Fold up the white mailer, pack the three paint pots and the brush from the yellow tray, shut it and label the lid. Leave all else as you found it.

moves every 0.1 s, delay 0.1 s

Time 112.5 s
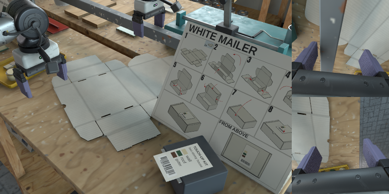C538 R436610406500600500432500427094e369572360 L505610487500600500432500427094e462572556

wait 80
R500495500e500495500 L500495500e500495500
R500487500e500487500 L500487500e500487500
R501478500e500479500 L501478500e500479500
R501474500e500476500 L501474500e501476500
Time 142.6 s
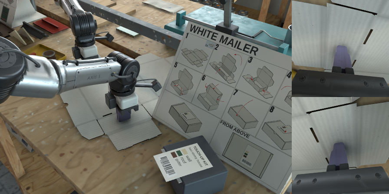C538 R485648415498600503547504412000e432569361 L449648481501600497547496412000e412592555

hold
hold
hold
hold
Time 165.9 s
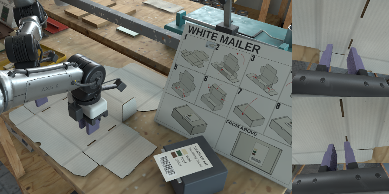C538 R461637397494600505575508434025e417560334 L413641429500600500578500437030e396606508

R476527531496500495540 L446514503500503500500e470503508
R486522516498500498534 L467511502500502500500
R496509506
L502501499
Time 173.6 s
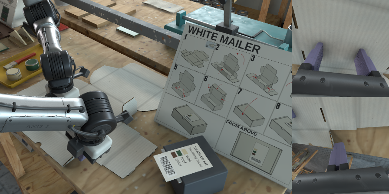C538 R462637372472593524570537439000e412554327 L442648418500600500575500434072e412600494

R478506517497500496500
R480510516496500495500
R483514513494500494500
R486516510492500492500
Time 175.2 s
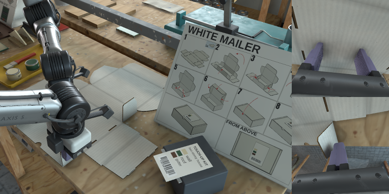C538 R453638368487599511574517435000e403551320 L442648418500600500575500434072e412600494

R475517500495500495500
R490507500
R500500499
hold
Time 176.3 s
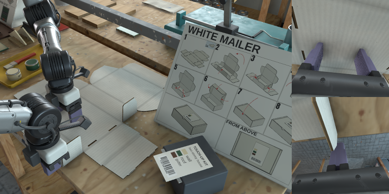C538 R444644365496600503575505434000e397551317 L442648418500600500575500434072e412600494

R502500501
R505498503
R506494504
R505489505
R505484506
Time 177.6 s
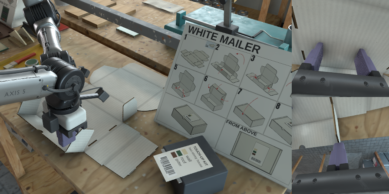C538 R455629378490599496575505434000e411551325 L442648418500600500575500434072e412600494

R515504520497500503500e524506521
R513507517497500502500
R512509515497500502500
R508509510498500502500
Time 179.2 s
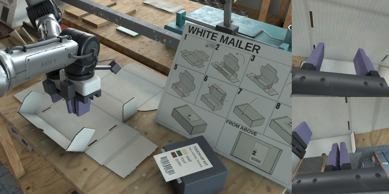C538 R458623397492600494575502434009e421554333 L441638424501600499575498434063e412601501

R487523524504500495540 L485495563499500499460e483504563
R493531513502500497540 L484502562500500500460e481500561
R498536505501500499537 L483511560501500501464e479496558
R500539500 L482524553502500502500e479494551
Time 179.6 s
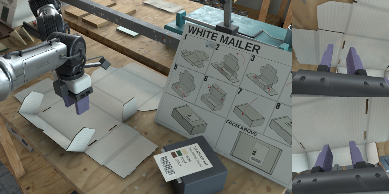C538 R453633408500600500576500434049e419562338 L434636453503600498575496434030e403603532

R500536500 L485531543502500503500
R500522499 L492522525502500502500
R500508499 L498508509
hold
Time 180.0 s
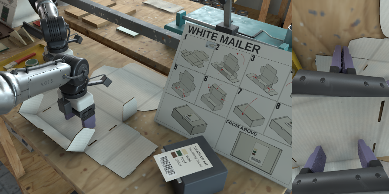C538 R453645408500600500576500435073e418567341 L429645468500600500575500434000e398601543

hold
hold
hold
R500500500
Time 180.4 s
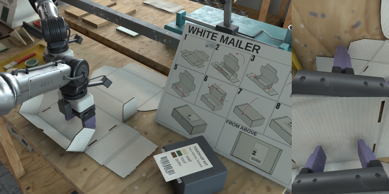C538 R453645408500600500576500435073e418567341 L429645468500600500575500434000e398601543

R500500501
hold
hold
hold
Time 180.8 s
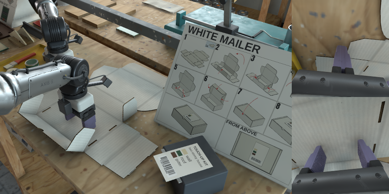C538 R453645408500600500576500435073e418567341 L429645468500600500575500434000e398601543

R500503500 L501506499
R500506501 L502510498
R500511501 L502509497500499500500
R500514500 L502505497
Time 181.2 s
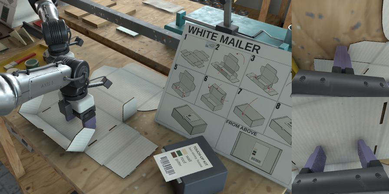C538 R454648408500600500576500435073e418568342 L429648467500600500576500435000e398601542

R500511500 L503503497
L505501497
L505500498499500499500
L503499499498500498500
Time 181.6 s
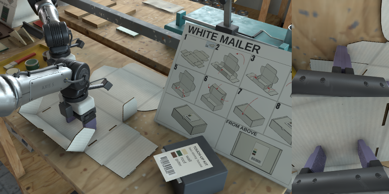C538 R454648408500600500576500435073e418568343 L430649466500600500576501435000e398601541

L504497499496500495500
L504495499494500493500
R499509500500499500500 L503492498492500490500
L503489497490500487500
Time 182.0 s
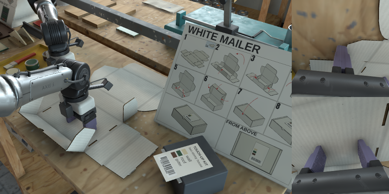C538 R454648408500600500575500434073e418568343 L431648466506600494575491435000e397601543

L505486496488500486500
L507485494487500486500e492494517
L510483492490500489500
L513483489494500493500
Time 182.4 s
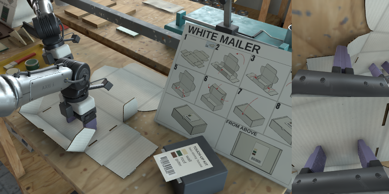C538 R454648408500600500575500434073e418568343 L432643465524595479572468438000e392599550

L517485485
L520488484
L521494483501500501500
L522500482502500503500
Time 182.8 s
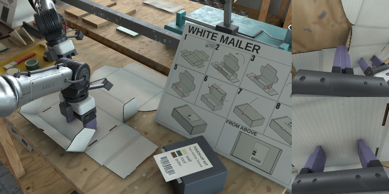C538 R454648408500600500575500434073e418568343 L439637459528593476570463439000e396600547

L521505482503500504500e522504474
L519509485505500505500e522502475
L515513488506500507500
L512516490507500509500
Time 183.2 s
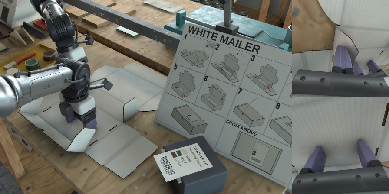C538 R454648408500600500575500434073e418568343 L447640451522596481572471437000e404602536

L508517493508500510500
L506516496509500510500
L503513498508500508500
L501508500505500506500
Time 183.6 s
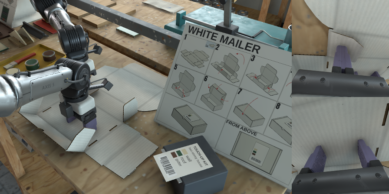C538 R454648408500600500575500434073e418568343 L451646448508599493575489435000e410602526

L498494503501500501500
L494483506497500496500
L485477514491500489500e483500533
L480478523488500486500e474498548
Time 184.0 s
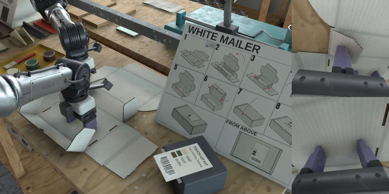C538 R454648408500600500575500434073e418568343 L449641450512599490575484435000e409602530

L488487539496500495500e486493546
L505497548506500508500e505489532
L526511535510500512500e521491509
L534522515509500510500e525495489
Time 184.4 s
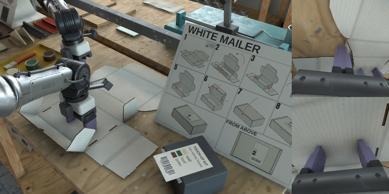C538 R454648408500600500575500434073e418568343 L448638465511599491575486435000e406599542

L524517502e518498486
L509506501502500502500
hold
hold
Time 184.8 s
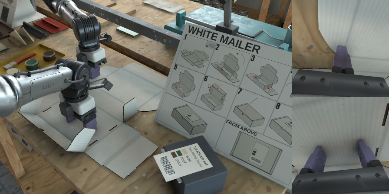C538 R454648408500600500575500434073e418568343 L456644466504600497575495435000e413598539

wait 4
L499500502
hold
hold
hold
L500500498
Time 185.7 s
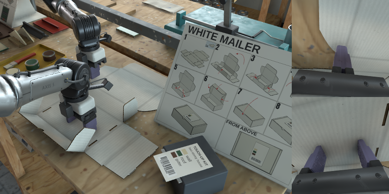C538 R454648408500600500575500434073e418568343 L456644467504600497575495435000e413598539

L500499496500501500500
L498494495
L496489496
L494485494501500499500
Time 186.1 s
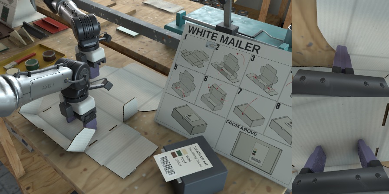C538 R454648408500600500575500434073e418568343 L456642465504600497575495434000e414598538

L492482492503500497500
L490481490505500495500
L487482486507500495500
L484484482507500494500
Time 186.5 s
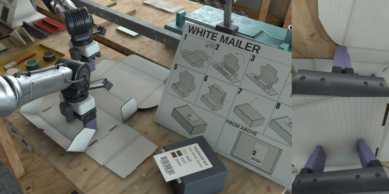C538 R454648408500600500575500434073e418568343 L453635462510599502575494434000e414598535

L481487479507500494500
L479492478508499494500e502504474
L479496477508499494500
L479502478507500494500
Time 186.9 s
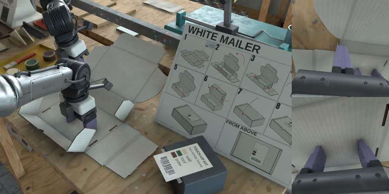C538 R454648408500600500576500435072e418568343 L447629454519597514575495434000e416600526

L480506480507500494500e500502477
L483510483506500495500e520493484
L487512488506500496500e536484489
L492511494505500497500e532485492
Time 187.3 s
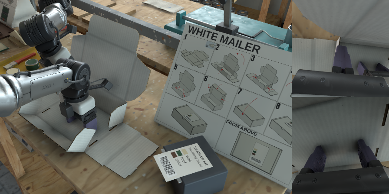C538 R454648408500600500576500435072e418568343 L440629445527594522575494434000e419599516

R498505500500500500464e501499500 L494510498503499498500e518490494
R498485498501500499500e500490490 L497509501502499499500e508496498
R499460494503501497500e497479478
R500443487507501494500 L500507504
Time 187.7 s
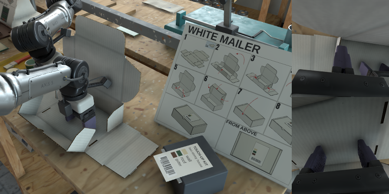C538 R453641407502600502575500434070e418564338 L437630443530592525575494434000e428595513

R500445480509501493500
R506460468508500494500
R515477459505500496500
R521500457503500498500
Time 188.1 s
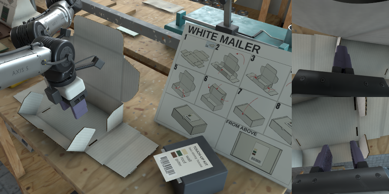C538 R455624397510599511575500434038e411555327 L437630443529592525575494434000e428595513

R519521464
R510542479
R503551493e503518512
R499536501
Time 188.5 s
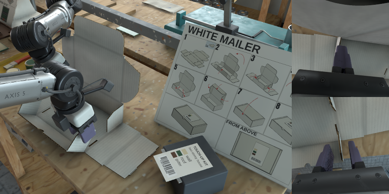C538 R461635384511599513575501434036e406553323 L437630443529592525575494434000e428595513

R500514501
hold
R500500501
hold
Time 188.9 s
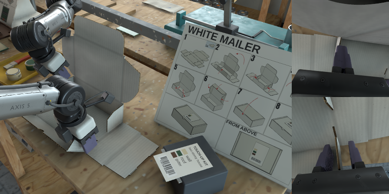C538 R461641384511598513575500434036e407556325 L437630443530592525575494434000e428595513

hold
R500500502
hold
hold
hold
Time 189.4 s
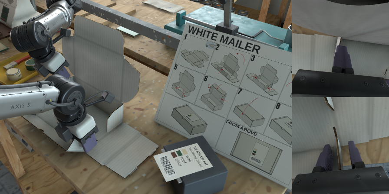C538 R461641384511598513575500434036e407556325 L437630443529592525575494434000e428595513

R502504503500499500500
R504508505500498500500
R506508508
R508505510
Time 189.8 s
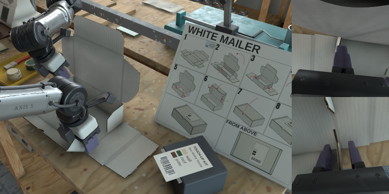C538 R462643385511598513576500435036e408557326 L437630443529592525575494434000e428595513

R509504511
R509504512
R509503512
R509504512
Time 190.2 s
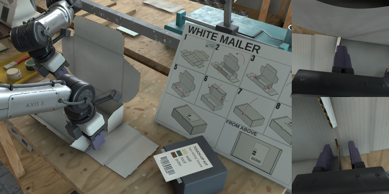C538 R466644389511599513576500435036e412559330 L437630443529592525575494434000e428595513

R508505512
R508506511500500500486
R507506510
R507507510500500499480
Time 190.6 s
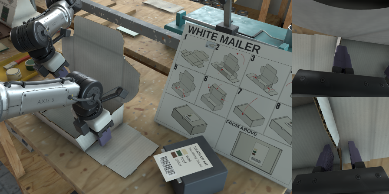C538 R470645394511599513576500435036e415561334 L437630443529592525575494434000e428595513

R505507509
R503506507
R501505505
R499504504
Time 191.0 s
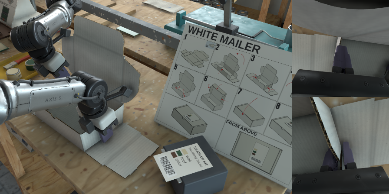C538 R472647396512598513576499435016e418563337 L437630443529592525575494434000e428595513

hold
hold
R499503501500500500484
hold
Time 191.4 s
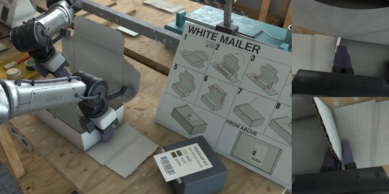C538 R472647397512599513576499435016e418563338 L437630443529592525575494434000e428595513

hold
hold
R499503501501500500500
hold
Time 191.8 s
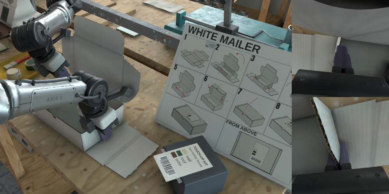C538 R472647397511599513576500435004e418563338 L437630443529592525575494434000e428595513

R500502500
hold
R500501500
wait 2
R500502500500500499513
R500502499
R500503499 L501507503
L500508502
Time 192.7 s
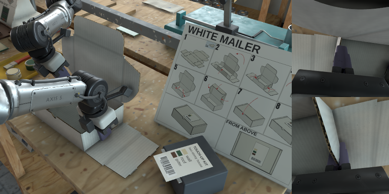C538 R472647397511599513576500435003e418563338 L437630443529592525575494434000e428595513

L498508500
L498508500
L498508501
R499503500501500500484 L499507501
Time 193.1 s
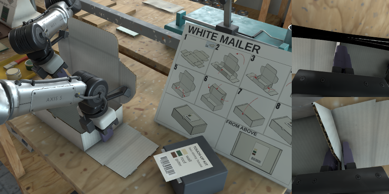C538 R472647397511599512576499435016e418563338 L436631442530592526575494434000e427595512

hold
hold
hold
hold
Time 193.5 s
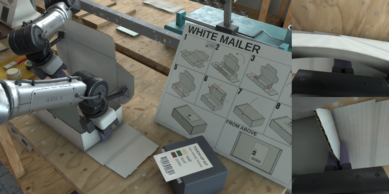C538 R472647397511599513576500435004e418563338 L436632441530592526575494434000e427595511

R499503500
hold
R500502499
R500501499
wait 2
L488495506498500503500e516491507
L473488510495500508500e523487514
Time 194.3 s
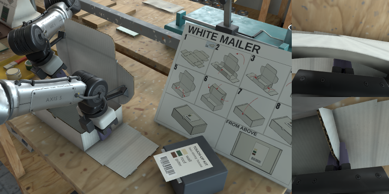C538 R472647397511599513576500435003e418563338 L436632441530592526575494434000e427595511

L458496516492500512500e505497524
L447513520490500514500e481509534
L443526526490502514500e471512542
L448530529490504511500e471508545
